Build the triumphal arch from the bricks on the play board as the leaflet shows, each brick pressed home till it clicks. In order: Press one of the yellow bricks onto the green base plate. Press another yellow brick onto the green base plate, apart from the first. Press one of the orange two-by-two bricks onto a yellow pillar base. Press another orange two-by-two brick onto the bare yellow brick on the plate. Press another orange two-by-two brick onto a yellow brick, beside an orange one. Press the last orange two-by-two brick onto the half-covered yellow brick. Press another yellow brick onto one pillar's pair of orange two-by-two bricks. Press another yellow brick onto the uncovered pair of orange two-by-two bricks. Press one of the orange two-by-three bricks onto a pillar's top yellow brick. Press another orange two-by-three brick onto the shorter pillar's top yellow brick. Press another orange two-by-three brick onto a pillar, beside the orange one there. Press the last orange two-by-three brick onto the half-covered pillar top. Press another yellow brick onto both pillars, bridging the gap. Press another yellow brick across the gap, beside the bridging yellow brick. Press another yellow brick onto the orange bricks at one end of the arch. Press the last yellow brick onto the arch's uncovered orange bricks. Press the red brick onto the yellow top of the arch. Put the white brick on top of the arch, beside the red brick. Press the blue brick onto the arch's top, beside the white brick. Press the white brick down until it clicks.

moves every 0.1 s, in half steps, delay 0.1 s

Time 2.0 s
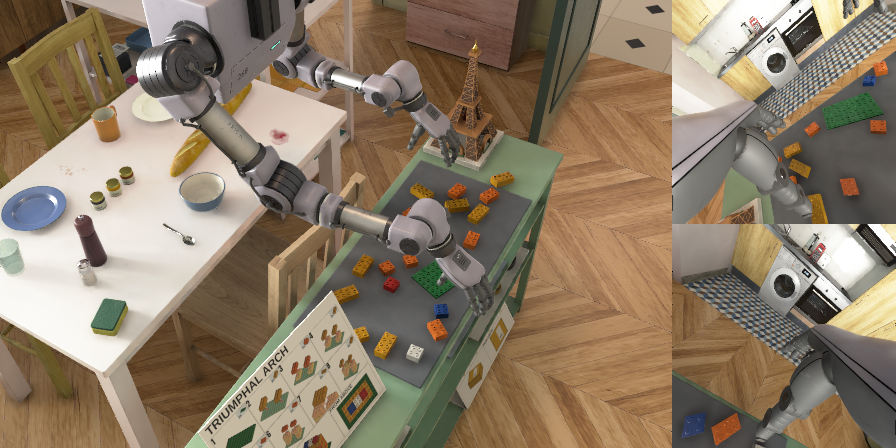C547 R564840520500600500586500448096t515488623i526605624m505606625r484606622l460602603e463782547 L554833630500600500414500551096t515512623i526395624m505394625r484394622l460398603e462790682

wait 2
Lr501511501l500502501
Lr504542494l505524507
Lr505563467l511553495
Lr504551447l512561467
Lr501523457l507539453
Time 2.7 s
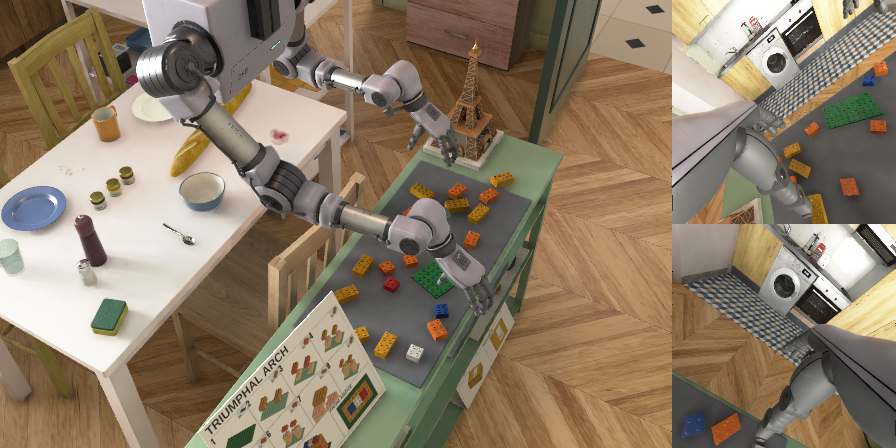C547 R564840520500600500586500448096t515488623i526605624m505606625r484606622l460602603e463782547 L554833630500600500414500551096t515512623i526395624m505394625r488437614l466424610e462790682

Lr500504479l502511465
Lr500501493l499498485
Lr500500495l500499494
R494500492498502500500 L502504504500496502500t500497501i500503501m500504500
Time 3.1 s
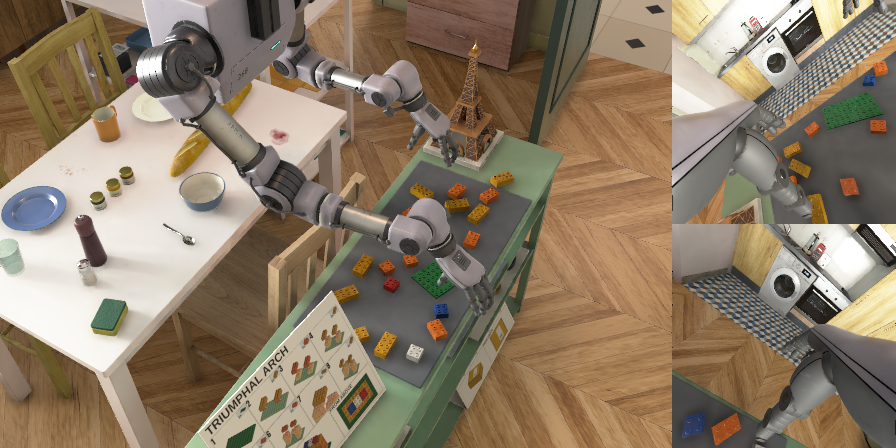C547 R564840520500600500586500448096t515488623i526605624m505606625r484606622l460602603e463782547 L554833630500600500414500551096t515512623i526395624m505394625r489461570l473462563e462790682

R484500478496504498500 L504508510500492502500t500493501i499507501m500507500r500499498
R469500459492508496500 L508514518502484504500t500490501i499510501m500510500
R455498443488510496500 L513520526502476508500t500494501i500505500m500505500
R443494431486512496500 L519524532502470508500t500495500i500503500m500505500
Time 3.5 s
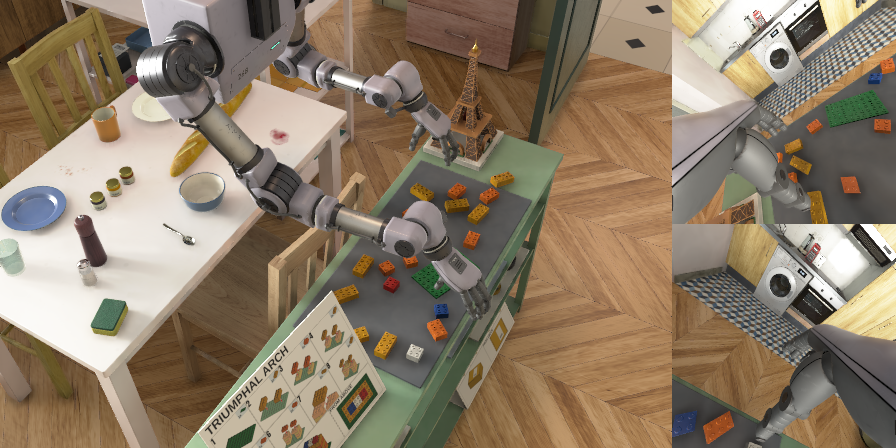C547 R561840515501600497584497446096t515488623i526605624m505606625r484606622l460602603e460784547 L555834632498600500411498546089t515505624i525402626m505401625r489460566l473463560e463790682

R434490429484514494500 L521526538502468506500t500495501r500500499
R429486432480512494500 L519524538502466506500t500484501i500507501m500508500r500500497l500500498
R425480434478512494500 L521524542502464504500t500500499i500501500m500501500r500501500l500500499
R423472438478512494500 L523522542502464502500t500493500i500503500m500504500r500500499
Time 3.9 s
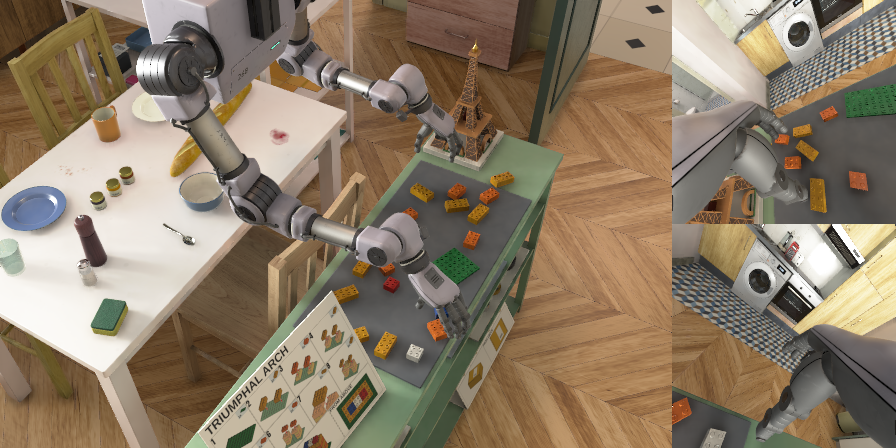C547 R548838500504599484578487439096t515488623i526605624m505606625r484606622l460602603e447790545 L558840640492600500403492524076t515497625i525406626m505406625r489460565l473463559e466790684

R421466442478510492500 L521522544502464502500t500508499i500498499m500497500r500500502l500500501
R419460450478508492500 L521520544504466502500
R421454458478506494500 L521518544504466500500r500500501
R421446466476506495500 L523516544504464496500i500499500
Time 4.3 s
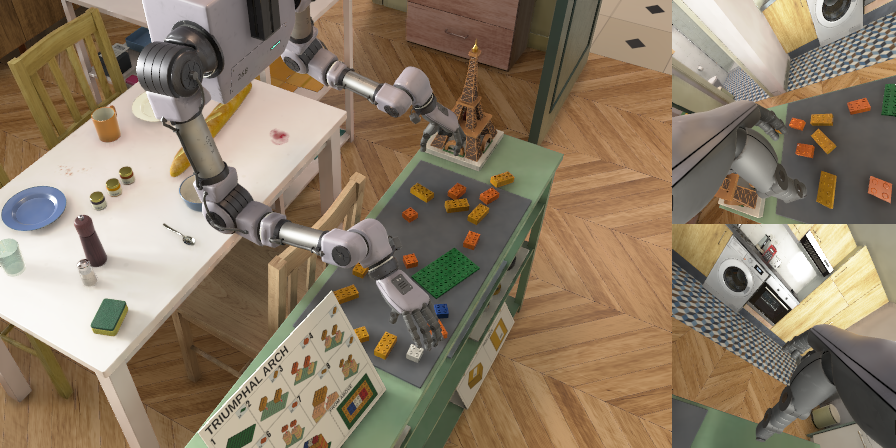C547 R529829486508594467572471437096t515488623i526605624m505606625r484606622l460602603e427796544 L564845650490600499401490495078t515499625i525407625m505406625r489460566l473463559e471789686

R423440474476504493500 L523514546504466496500
R424434484476502493500 L523512548502466494500
R428430494476500493500 L523512548502466494500
R432426503476498493500 L521510546504468492500
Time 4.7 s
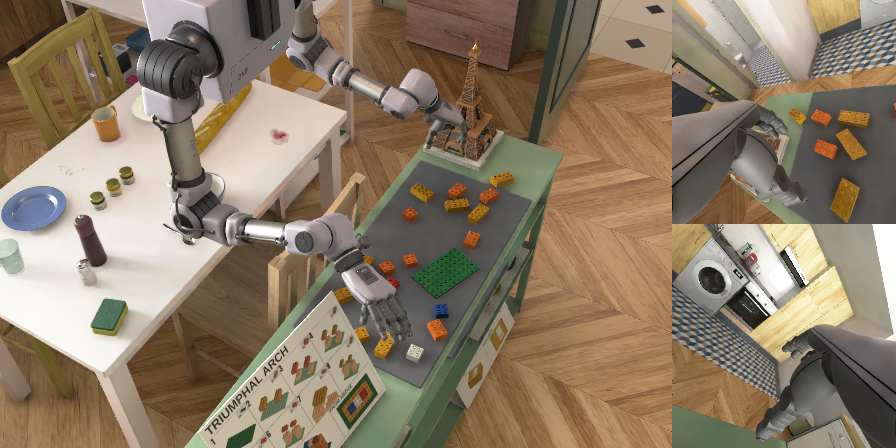C547 R515818481512587452569458441096t515488623i526605624m505606625r484606622l460602603e413796543 L568847658493600499404493473080t515501624i525406625m505406625r489460566l473463559e473788687

R434422511476496493500 L521506544504470492500
R442424519478494492500 L515504534502476492500
R451428525482492492500 L513504524502482494500
R462444521486494494500 L506502514502490496500
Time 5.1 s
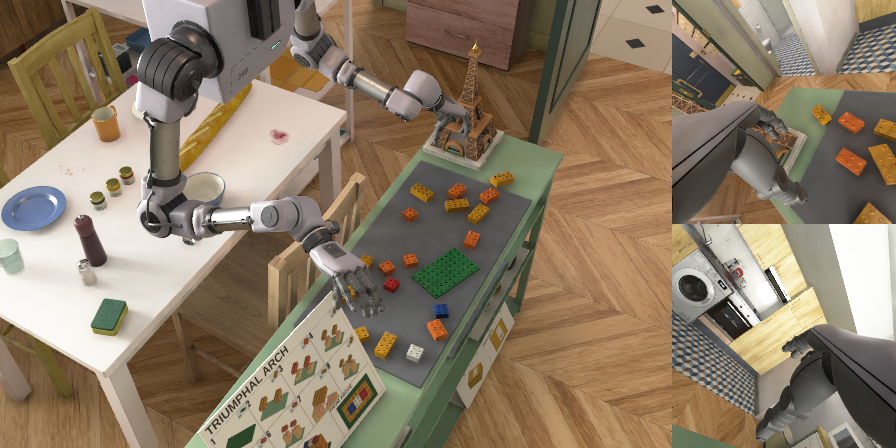C547 R501801483519577439568445451096t515488623i526605624m505606625r484606622l460602603e396794542 L572849667499600499412498453080t515501624i525406625m505406625r489460566l473463559e476788689

R474460517490496496500
R486476512494498498500
hold
hold
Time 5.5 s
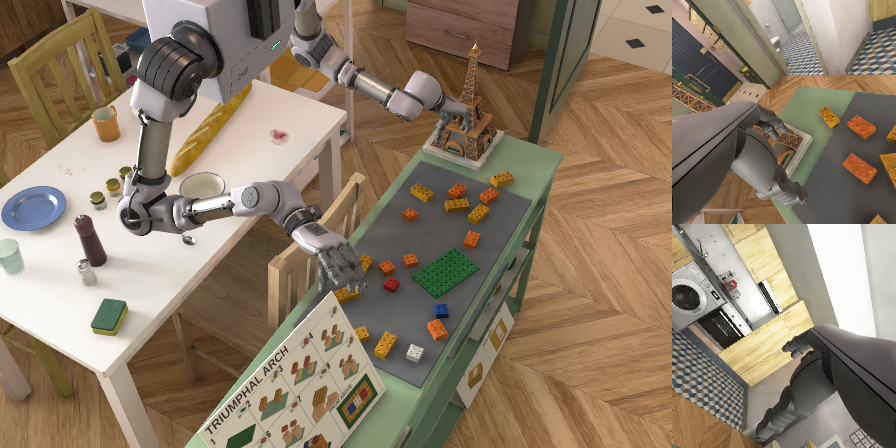C547 R495792486523571434568439458096t515488623i526605624m505606625r484606622l460602603e388791541 L573849669500600500414500449080t515501624i525406625m505406625r489460566l473463559e477788689

hold
R500500500
B499501497
B498503488
B497507476
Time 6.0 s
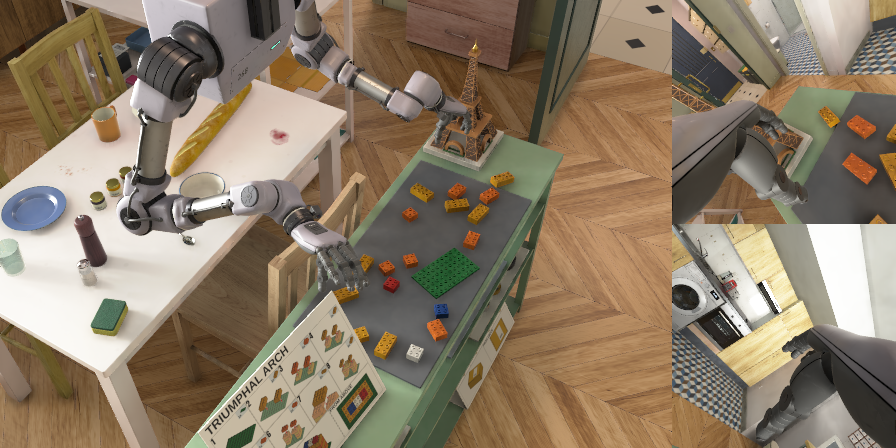C547 R495791486523571434568439458096t515488623i526605624m505606625r484606622l460602603e387791541 L573849669501600500414500449080t515501624i525406625m505406625r489460566l473463559e477788689

B495511464
B493514453
B491516445
B490518437
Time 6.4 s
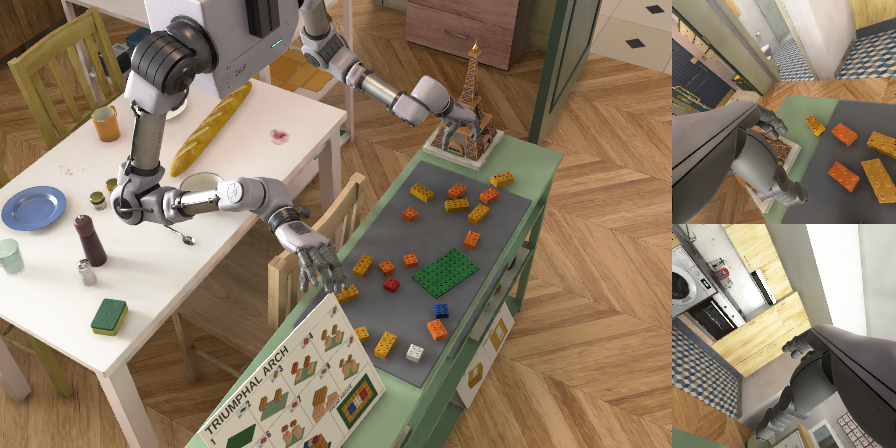C547 R483791486516571432563439452096t515488623i526605624m505606625r484606622l460602603e382791551 L579849660501600500409500458080t515501624i525406625m505406625r489460566l473463559e485788689

B490521429
B489523423
B489524421
B489524420
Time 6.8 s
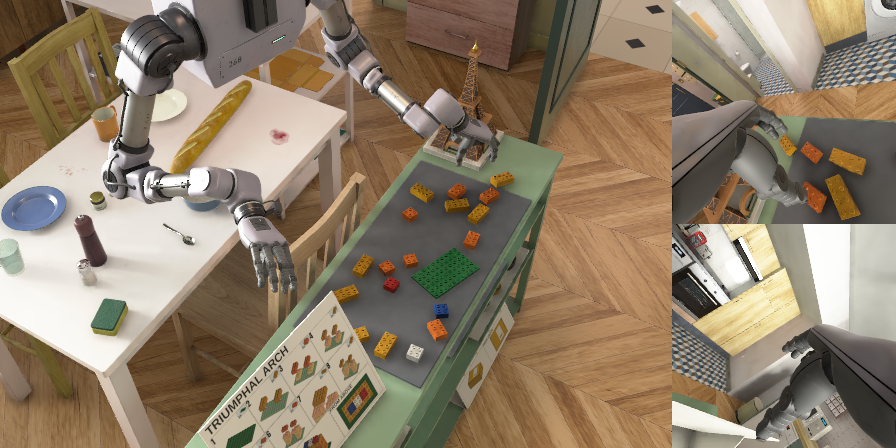C547 R459791488503571430552439440096t515488623i526605624m505606625r484606622l460602603e372791572 L588849639500600500403500477080t515501624i525406625m505406625r489460566l473463559e501788686

B489524421
B489523423
B490521427
B491519435
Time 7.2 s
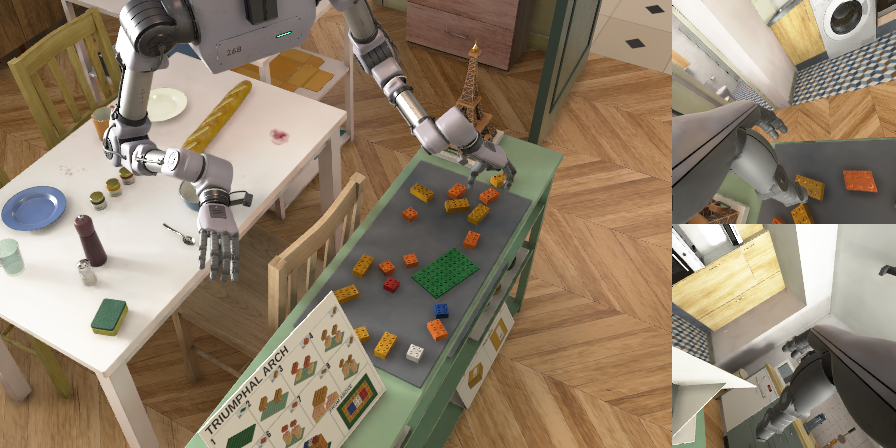C547 R429791498484571432535439429096t515488623i526605624m505606625r484606622l460602603e367791605 L593849611500600500400500503080t515501624i525406625m505406625r489460566l473463559e524788678

B492517443
B493514451
B494511461
B496508473
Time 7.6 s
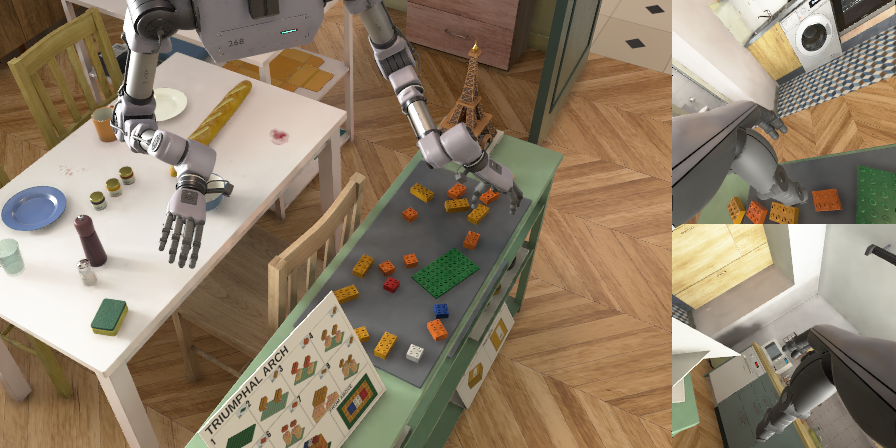C547 R414791507474571435524439424096t515488623i526605624m505606625r484606622l460602603e368791619 L593849594500600500402500518080t515501624i525406625m505406625r489460566l473463559e532788672

B497504485
hold
hold
hold
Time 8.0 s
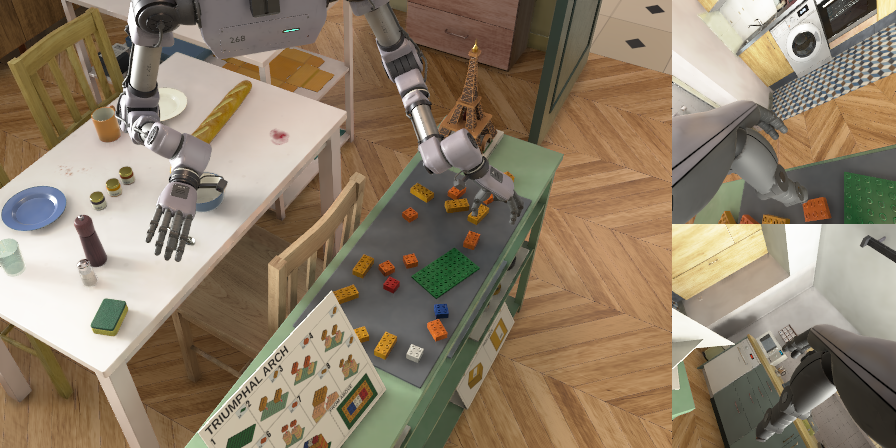C547 R408791511471571436520439423096t515488623i526605624m505606625r484606622l460602603e369791625 L592849588500600500403500523080t515501624i525406625m505406625r489460566l473463559e536788669

hold
hold
L494510500500506500500t500499500i500501500m500501500
L490520499500512500500t500495500i500505500m500505500
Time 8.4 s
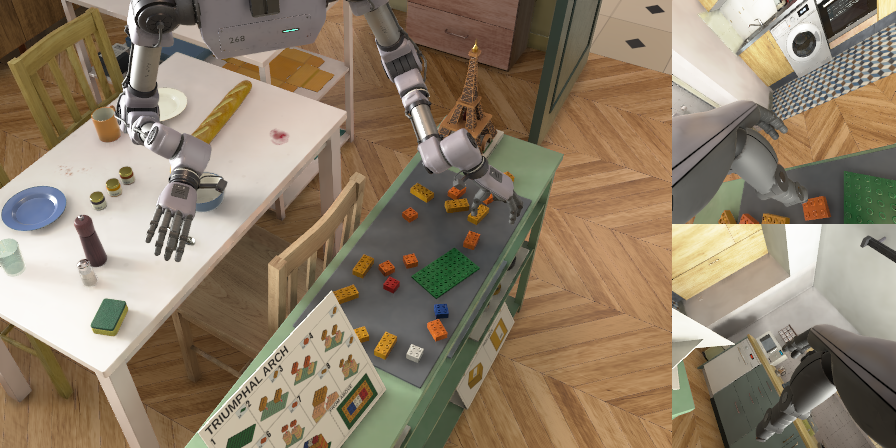C547 R409791511471571436520439423096t515488623i526605624m505606625r484606622l460602603e369791625 L592849589500600500403500523080t515501624i525406625m505406625r489460566l473463559e535788669

L482530499500520500500t500492500i499508500m500508500
L475534497500528500500t500490500i499510500m500511500
L470538499500534500500t500489500i499511500m500511500
L469538497500538500500t500495500i500502500m500502500
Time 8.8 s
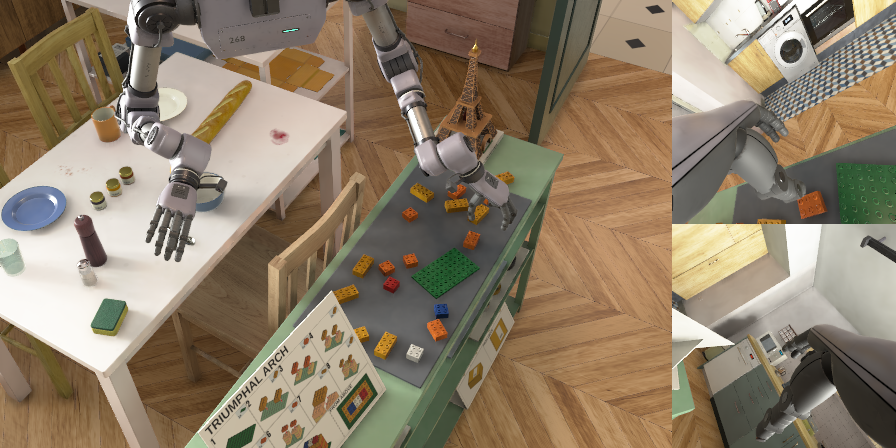C547 R409791511471571436520439423096t515488623i526605624m505606625r484606622l460602603e369791625 L588855588500600500407500536065t515493624i524414625m505413625r489460566l473463559e532788671

L466540497500538500500t501481498i499509499m500508498r500500498l500500498
L466538497499538501500t499500500i500502500m500502500r500499500l500499500
L469534497499538501500t499500500i500503500m500503500r500500501l500500501
L469534497500538500500r500500501l500500501
